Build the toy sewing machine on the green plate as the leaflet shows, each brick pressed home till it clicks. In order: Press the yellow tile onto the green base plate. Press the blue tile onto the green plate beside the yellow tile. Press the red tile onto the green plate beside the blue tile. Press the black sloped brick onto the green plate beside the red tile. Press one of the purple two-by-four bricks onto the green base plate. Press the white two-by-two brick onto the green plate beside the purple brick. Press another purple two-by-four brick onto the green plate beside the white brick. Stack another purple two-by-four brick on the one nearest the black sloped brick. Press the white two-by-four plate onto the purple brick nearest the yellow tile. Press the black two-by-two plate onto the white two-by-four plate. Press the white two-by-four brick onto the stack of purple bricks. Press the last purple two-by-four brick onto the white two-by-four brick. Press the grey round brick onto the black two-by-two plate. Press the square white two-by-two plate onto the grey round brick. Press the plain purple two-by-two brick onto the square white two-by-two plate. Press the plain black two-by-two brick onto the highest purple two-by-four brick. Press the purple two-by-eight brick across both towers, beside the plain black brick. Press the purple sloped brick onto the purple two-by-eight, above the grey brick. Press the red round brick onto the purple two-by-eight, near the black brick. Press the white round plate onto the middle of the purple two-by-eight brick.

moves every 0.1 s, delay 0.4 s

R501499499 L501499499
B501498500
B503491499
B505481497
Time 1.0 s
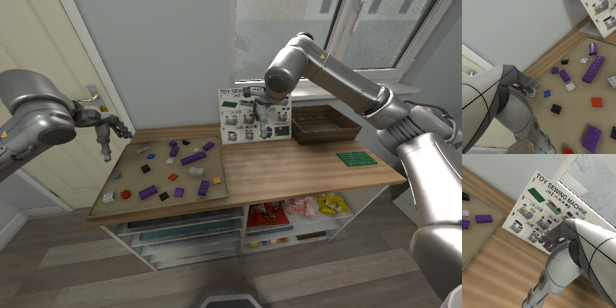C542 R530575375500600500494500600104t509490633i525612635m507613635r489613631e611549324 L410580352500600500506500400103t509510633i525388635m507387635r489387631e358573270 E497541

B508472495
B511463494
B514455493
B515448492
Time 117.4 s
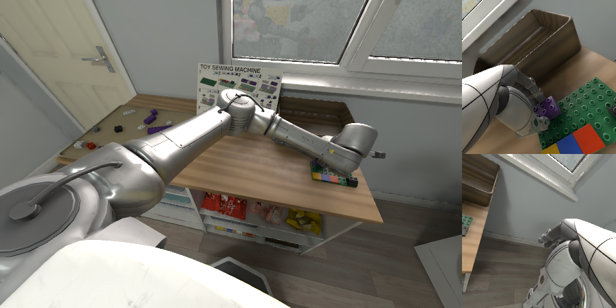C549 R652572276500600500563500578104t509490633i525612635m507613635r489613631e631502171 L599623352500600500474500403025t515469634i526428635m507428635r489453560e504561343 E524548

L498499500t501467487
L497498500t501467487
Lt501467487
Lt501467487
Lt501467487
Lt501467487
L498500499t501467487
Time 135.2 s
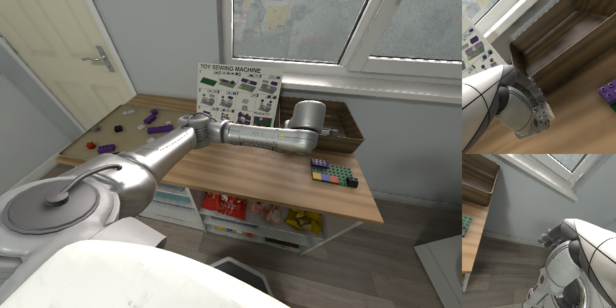C549 R652572276500600500563500578104t509490633i525612635m507613635r489613631e631502171 L566612361499600500479500402025t515470634i525428635m507429635r489453560e473583350 E524548

L551502485t500468488m499516494e542466486
L545505488500501498500t500468488e540477482
L538510490t500468488e534492478
L527515493t500468488
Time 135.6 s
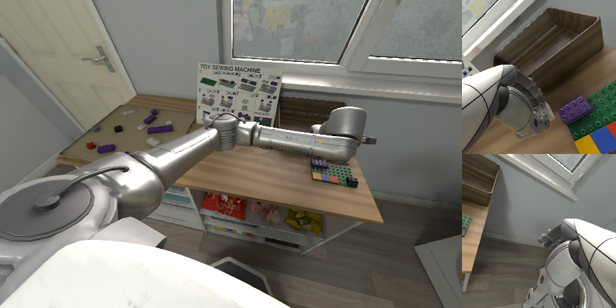C549 R652572276500600500563500578104t509490633i525612635m507613635r489613631e631502171 L589613354498600500477500403025t515470634i525428635m507429635r489453560e494579344 E524548

L516518495t500468488
L507516498t500468488
L501511499t500468488
L498505500t500468488
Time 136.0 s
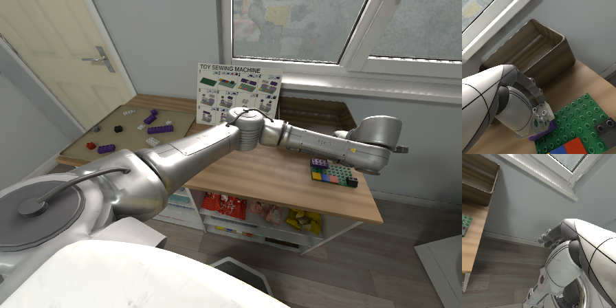C549 R652572276500600500563500578104t509490633i525612635m507613635r489613631e631502171 L608616349499600500476500403025t515470634i525428635m507429635r489453560e511570336 E524548

Lt500468488
L499499500t500468488
Lt500468488
Lt500468488
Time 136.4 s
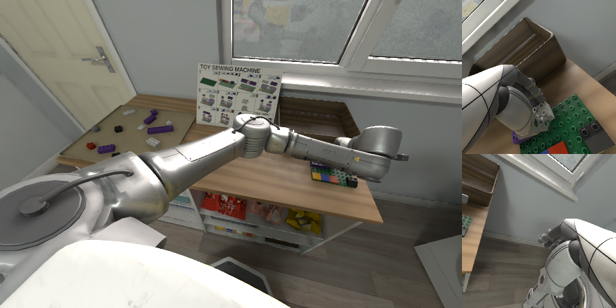C549 R652572276500600500563500578104t509490633i525612635m507613635r489613631e631502171 L611623348500600500476500403025t515470634i525428635m507429635r489453560e515573332 E524548

Lt500468488
Lt499468488
Lt499468488
L497499500t499468488
Lt499468488
Lt499468488
L498499500t499468488
Lt499468488
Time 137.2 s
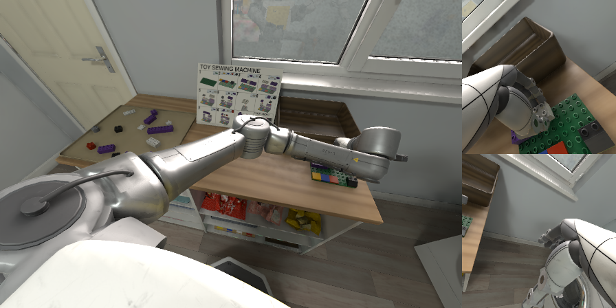C549 R652572276500600500563500578104t509490633i525612635m507613635r489613631e631502171 L611623349500600500476500403025t515470634i525428635m507429635r489453560e515573332 E524548

Lt499468488
L498500499t499468488
L496502499500502500500t499468488
L495503499t499468488
L496503499t499468488
L498504499t499468488
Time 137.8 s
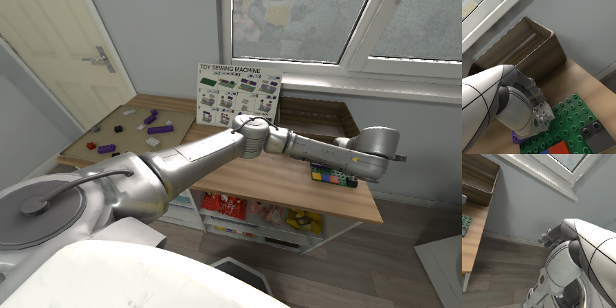C549 R652572276500600500563500578104t509490633i525612635m507613635r489613631e631502171 L611623349500600500476500403025t515470634i525428635m507429635r489453560e514573332 E524548

L499505499t499468488
L499507499t499468488
L499508499t499468488
L499511499t498468488
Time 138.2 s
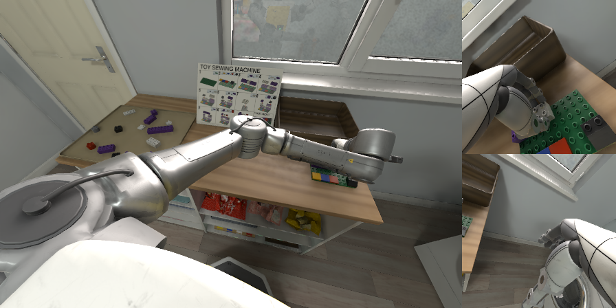C549 R652572276500600500563500578104t509490633i525612635m507613635r489613631e631502171 L610624349500600500474500403025t515470634i525428635m507429635r489453560e513574333 E524548

L499514499t498468488
L499515500t503467487
L498515500t503467487
Lt503467487i498515495m499516494
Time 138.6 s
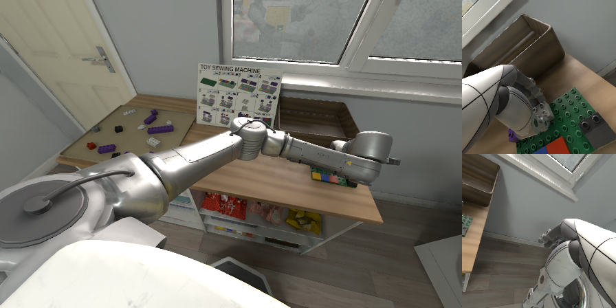C549 R652572276500600500563500578104t509490633i525612635m507613635r489613631e632502172 L610626349500600500474500403025t515470634i525429635m507429635r489453560e513576333 E524548

Lt503467487
Lt503467488
L498510499t503467488
L498503499t503467488e501497501
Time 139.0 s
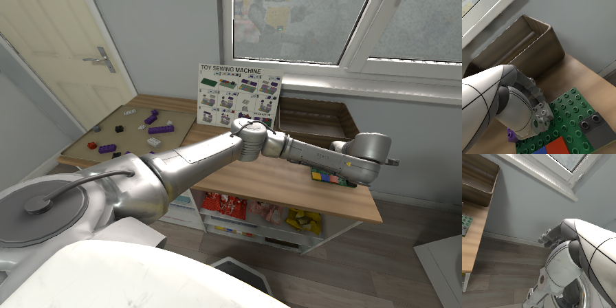C548 R653572277500600500563500578104t509490633i525612635m507613635r489613631e632502172 L611627350501600501474501404025t515470633i525429635m507429634r489453560e514576333 E524548

L499499499t501483495i499508498m500508497
L498499499t500500499i500501500m500501500
L498499499t500501500i500499500m500500499
L498498499m500499500
L498493499t500499500i500499500
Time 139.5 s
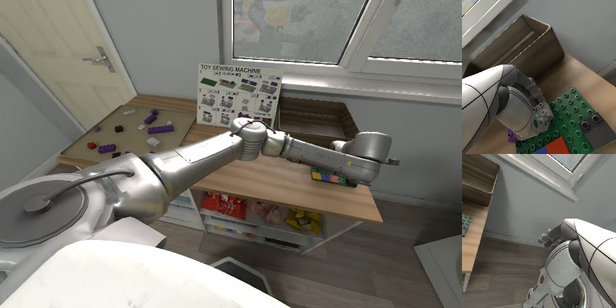C549 R653572276500600500563500578104t509490633i525612635m507613635r489613631e632502172 L610626349500600500474500404025t515471633i525429634m506429634r489453560e514575333 E524548

L498485499t500499500i500499500m500499500
L490478499500502500500t499504500i500495500m500495500
L477475500500506500500t499505500i500493500m500494500r500502505
L461480502500510500500i500495501r500503507
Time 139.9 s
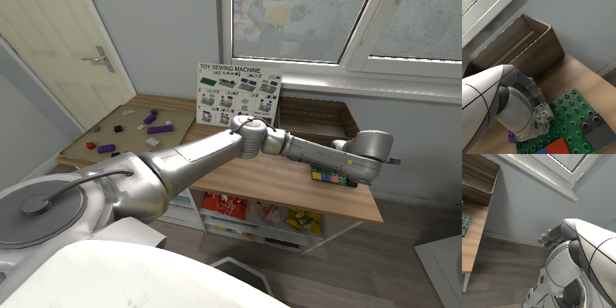C549 R652572276500600500563500578104t509490633i525612635m507613635r489613631e631502171 L610626349500600500474500403030t515474633i525428635m507428634r489453560e513574333 E524548

L449488503500513500500m500497501r500503507e448500532
L443495503499515500500t500500501r500501506e440502531
L442498503499517501500e437501527
L442499502499517501500e435501522
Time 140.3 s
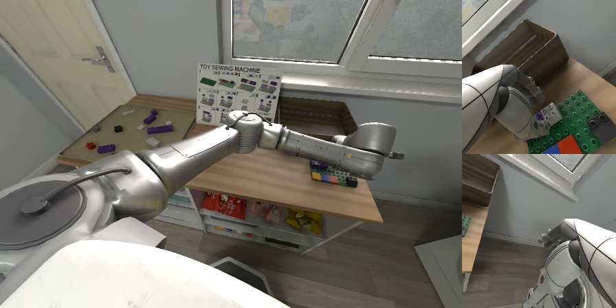C549 R652572276500600500563500578104t509490633i525612635m507613635r489613631e631502171 L606618349500600500470500405037t514476633i525423635m507424635r489454561e508572338 E524548

L442499502499517501500r500500501
L441498503499516501500
L441498503499516501500
L442499503499517501500e431490504
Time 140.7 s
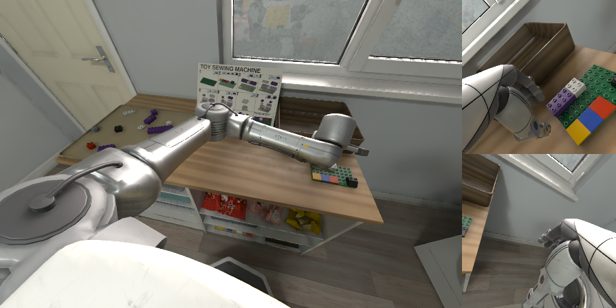C549 R652572276500600500563500578104t509490633i525612635m507613635r489613631e631502171 L584615350501600501451501413041t514478634i525421636m507421635r489457570e485573350 E524548

L442499503499517501500
L441499504499516501500
L442498503499516500500
L442498503500517500500
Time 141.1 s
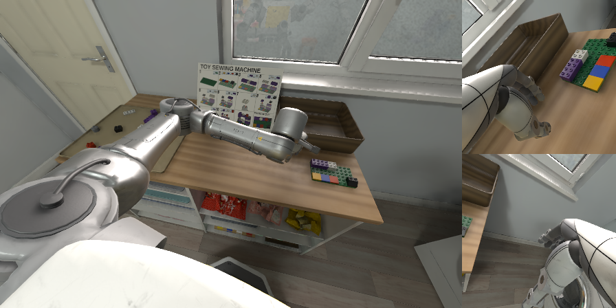C549 R652572276500600500563500578104t509490633i525612635m507613635r489613631e631502171 L561615351500600500432500427041t514478634i525421636m507421635r489457571e456572355 E524548

L441498504500517500500e435471479
L441499504499517501500
L442498504499517500500
L442497505499516500500
